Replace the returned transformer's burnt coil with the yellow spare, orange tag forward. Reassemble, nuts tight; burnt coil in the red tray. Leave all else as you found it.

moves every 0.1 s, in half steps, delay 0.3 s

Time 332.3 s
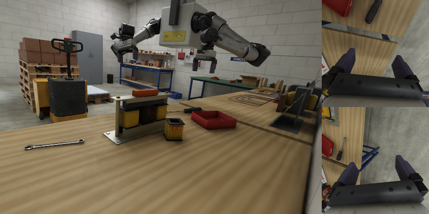C516 R456503495512592464412527538094e421485584 L563507477500600500427500569094e642477494

hold
B501500502
B503500507
B505500515
B508500524
B511499532
B514499539
B516499546
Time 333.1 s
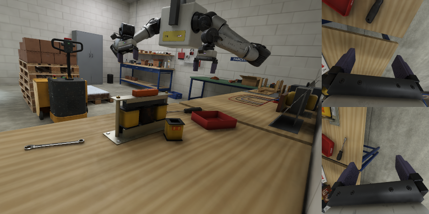C516 R457503493513592464411527537094e421485581 L564507477500600500427500568094e643477495

B519497552
B522496558
B525495564
B527494570
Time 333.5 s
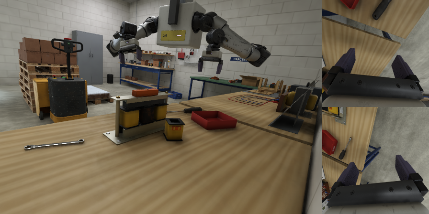C516 R464503480517592466407527527094e418485564 L572507477500600500419500559094e648477504

B529492575
B530489578
B531486581
B532484583
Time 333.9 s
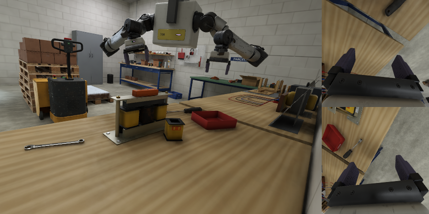C516 R477503462523592469404527509094e416485536 L584507479500600500410500543094e653477519

B532482586
B532480587
B530478587
B528476587
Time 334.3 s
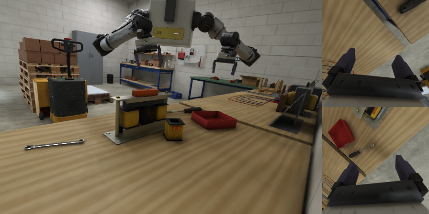C516 R494503444529593476404527487094e418485502 L594507485500600500402500521094e653477540

B526474586
B524474583
B522474581
B519474578
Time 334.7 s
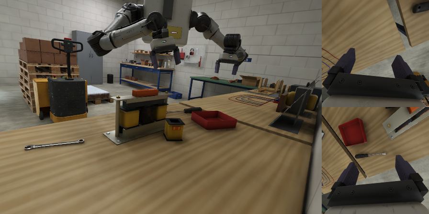C516 R515503431534593484411527463094e426485468 L601507496500600500400500496094e644477564

B515475574
B513476569
B511478564
B509479559
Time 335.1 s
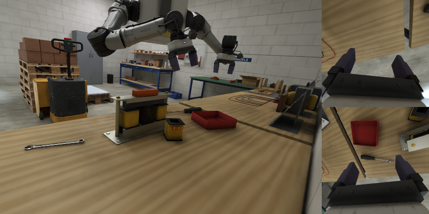C516 R533503426537592492422527443094e439485441 L602507510500600500404500472094e627477586

B506482552
B505485545
B504487538
B502489531
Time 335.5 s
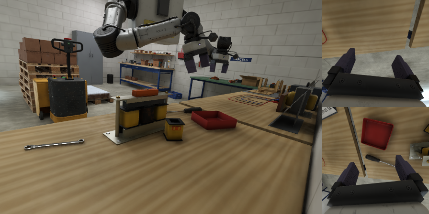C516 R547503428538593500434527429094e452485425 L599507523500600500411500454094e609477603

B501492523
B501495516
B501498508
hold
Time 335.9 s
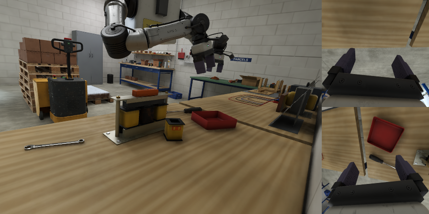C516 R555503431538592504443527422094e461485418 L596507532500600500417500444094e597477613

hold
hold
hold
R494500496504516502460
